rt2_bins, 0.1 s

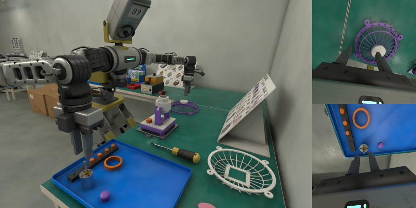R 275 -527 117, 0 0 -100, 100 -3 0, 26. L 390 263 99, 0 0 -100, -1 -100 0, 70. Base. Camera 575 -789 375, -34 88 -33, 93 37 3

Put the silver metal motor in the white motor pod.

0 128 128 120 128 128 128 195 128 128 128 128 128 128 93 128 128 128
